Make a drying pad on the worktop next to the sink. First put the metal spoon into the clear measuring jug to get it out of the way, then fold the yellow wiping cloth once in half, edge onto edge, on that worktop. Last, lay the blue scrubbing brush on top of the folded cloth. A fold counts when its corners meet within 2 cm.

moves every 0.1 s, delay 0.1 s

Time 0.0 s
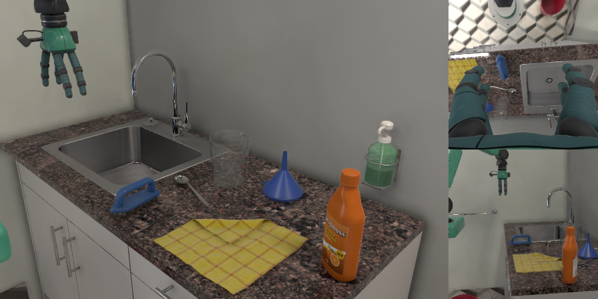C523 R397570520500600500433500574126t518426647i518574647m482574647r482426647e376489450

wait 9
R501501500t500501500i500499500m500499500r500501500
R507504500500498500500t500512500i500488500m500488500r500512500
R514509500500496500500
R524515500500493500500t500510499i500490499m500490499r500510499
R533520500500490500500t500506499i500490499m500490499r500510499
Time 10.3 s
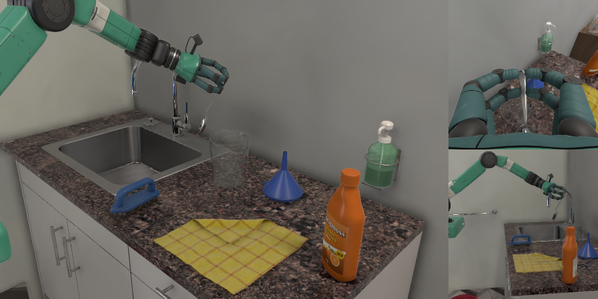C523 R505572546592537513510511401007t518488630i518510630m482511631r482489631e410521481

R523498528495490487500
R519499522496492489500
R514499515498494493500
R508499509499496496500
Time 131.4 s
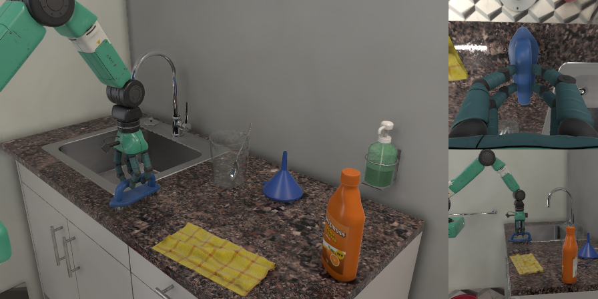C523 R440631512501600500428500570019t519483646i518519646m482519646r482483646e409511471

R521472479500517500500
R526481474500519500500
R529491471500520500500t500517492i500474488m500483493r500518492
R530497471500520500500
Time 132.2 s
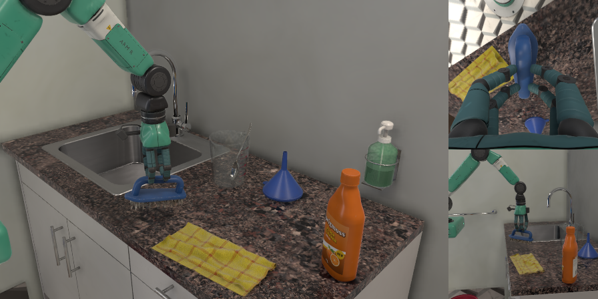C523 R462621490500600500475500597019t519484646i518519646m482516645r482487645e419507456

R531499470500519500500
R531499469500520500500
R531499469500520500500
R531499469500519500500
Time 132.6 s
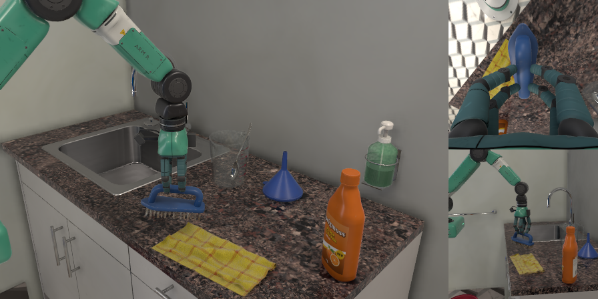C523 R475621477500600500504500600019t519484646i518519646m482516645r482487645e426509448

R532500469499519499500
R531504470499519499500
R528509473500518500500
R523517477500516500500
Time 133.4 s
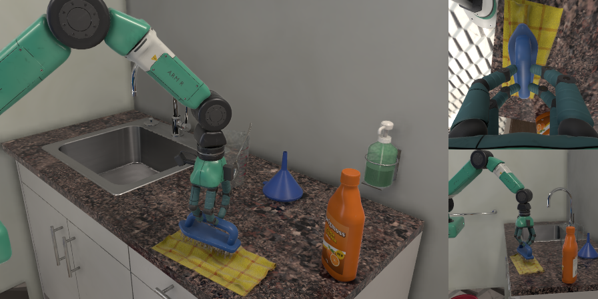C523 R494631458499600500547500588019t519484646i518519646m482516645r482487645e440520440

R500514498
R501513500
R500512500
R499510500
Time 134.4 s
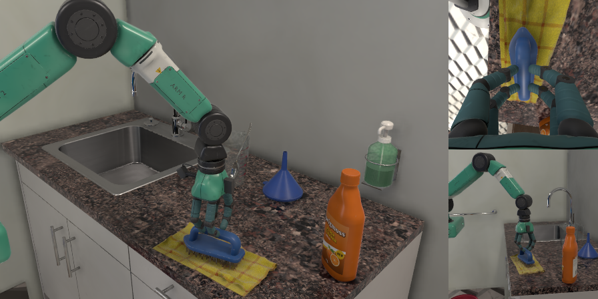C523 R495636458501600500549499587016t519485646i518517646m482516644r482486645e442523441

Rt500497499i500502499m500503500r500497500
Rt500495500i500504500m500505500r500495500
Rt500480501i500518501m500520502r500479501
Rt500467501i500534501m500538502r500461501
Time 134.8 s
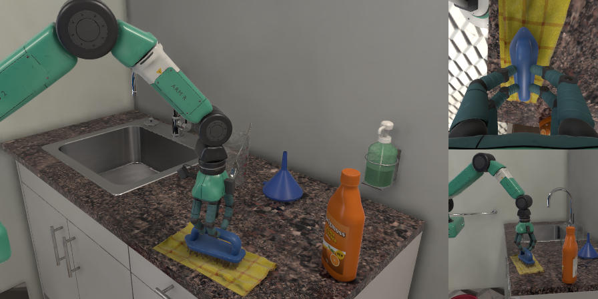C523 R495637458501600500549499587030t519477646i518523645m482521644r482480645e442523441

Rt500463501i500545499m500551499r500456500
Rt500463500i500539499m500541499r500461500
Rt500476501i500525500m500523500r500474500
Rt500489500r500487500
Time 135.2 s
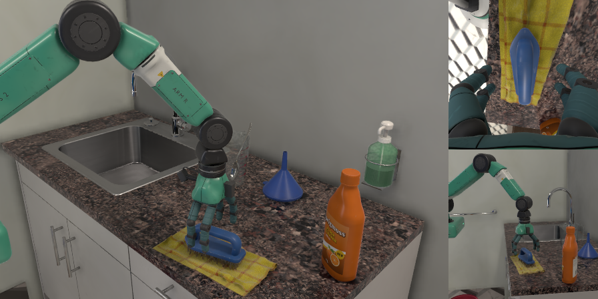C523 R495638457500600500549500587125t519431647i518572646m482574645r482430646e442524441

Rt500494499m500500501
hold
Rt500498499i500499500
hold
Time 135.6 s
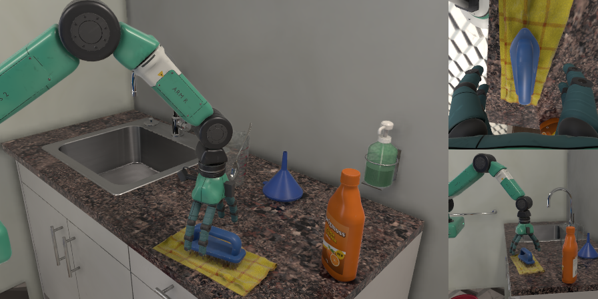C523 R495638457500600500549500587126t519425646i518574647m482574646r482426646e442523441

hold
R500499500
R500494500
R500488500
R500483500
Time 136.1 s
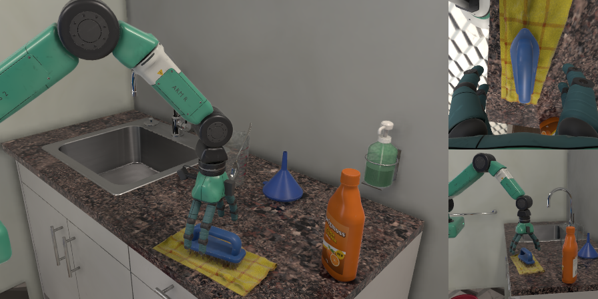C523 R495636457500600500549500587126t519426646i518574647m482574646r482426646e441522440

R500481500
R500477500
R500472500
R500466500
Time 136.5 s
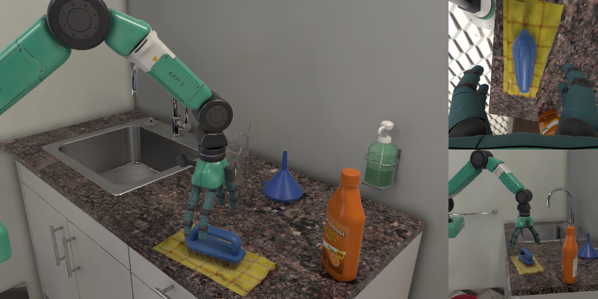C523 R495626457500600500549500587126t519426646i518574647m482574646r482426646e438517439

R500462500
R500462500
R500466500
R500474500
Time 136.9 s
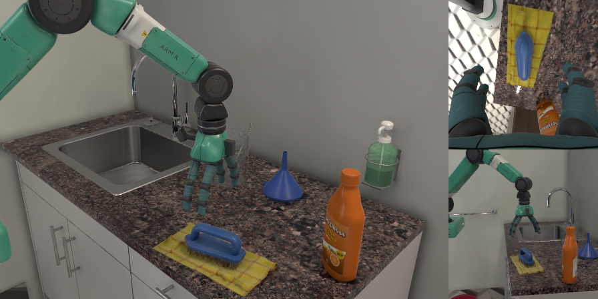C523 R495610457500600500549500587126t519426646i518574647m482574646r482426646e432511437

R500483500
R500492500
hold
hold
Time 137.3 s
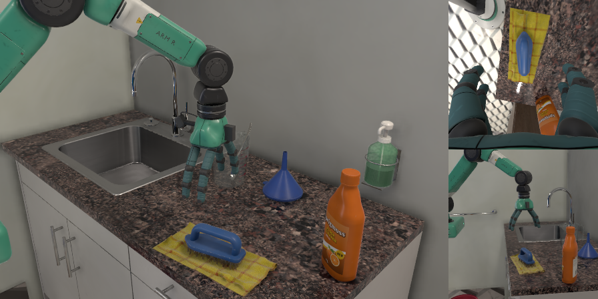C523 R495606457500600500549500587126t519426646i518574647m482574646r482426646e430509437

hold
hold
hold
hold
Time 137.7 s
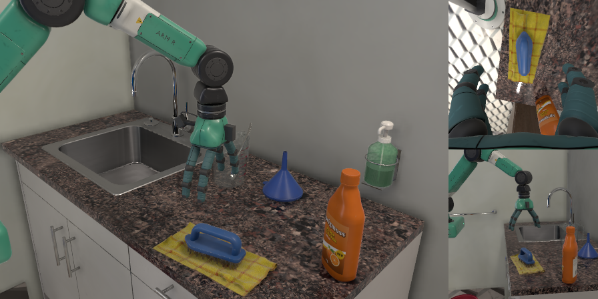C523 R495606457500600500549500587126t519426646i518574647m482574646r482426646e430509437

hold
hold
hold
hold
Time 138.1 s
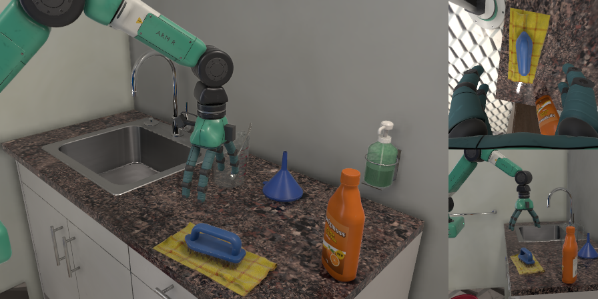C523 R495606457500600500549500587126t519426646i518574647m482574646r482426646e430509437

done
